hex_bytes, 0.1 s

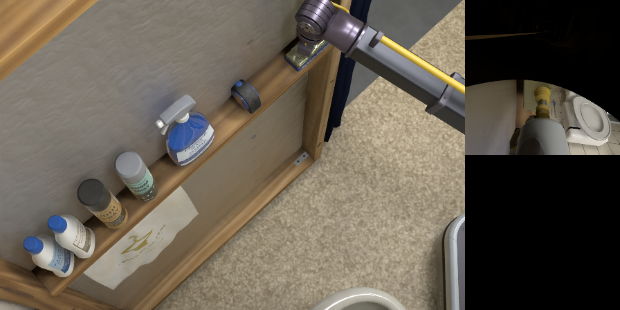R 83 1658 724, -3 100 3, 91 5 -42, 40. Camera 2784, -5 96 27, 100 6 0

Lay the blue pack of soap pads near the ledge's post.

7F17F97A680E80F7E1000
